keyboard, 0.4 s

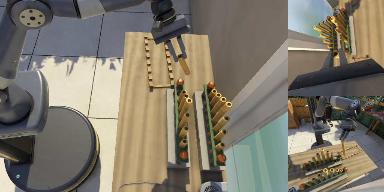R 137 603 453, 43 74 -51, -90 40 -18, 20. Base. Camera 903, 3 89 45, 100 -3 0

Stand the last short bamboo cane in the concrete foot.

> d16 r12 s28 k7 q8 j12 x20
